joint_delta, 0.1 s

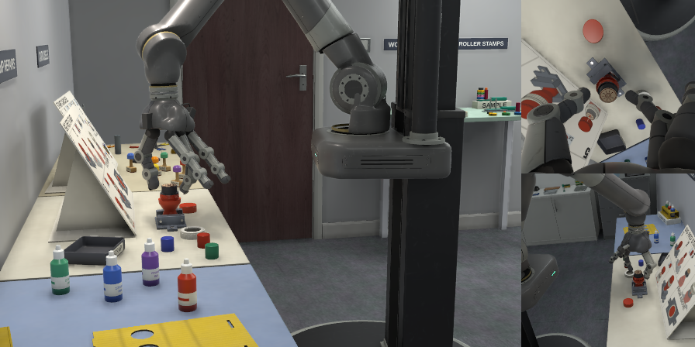R joints 19 29 51 116 -43 57 -115, 488 193 91, -2 2 -100, -84 54 3, 62, tips 0 -44 175, 30 124 157, 0 41 178, -30 125 157. Torso joints 580. Camera 297 1642 399, 0 -98 -20, -100 0 -1

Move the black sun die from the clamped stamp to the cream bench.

R499500499500501500505490t500508500i500500500m500492500r500500500
